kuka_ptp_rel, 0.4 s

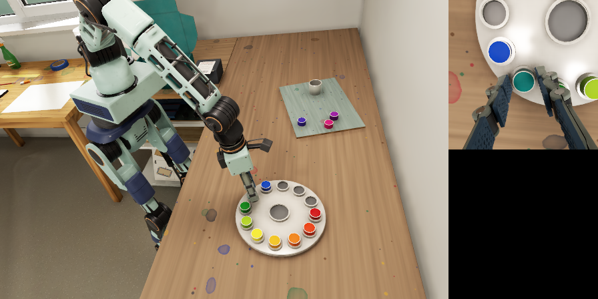R joints 25 53 19 92 -17 32 -40, 591 -86 52, 12 8 -99, 64 -77 1, 37. Torso joints 416. Base. Camera 928 -554 745, -49 56 -67, 83 52 -17

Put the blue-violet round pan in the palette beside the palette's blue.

PTP_REL {A1 -1.90, A2 -4.19, A3 0.61, A4 1.17, A5 1.03, A6 3.11, A7 2.06}
GRIP(44.5)
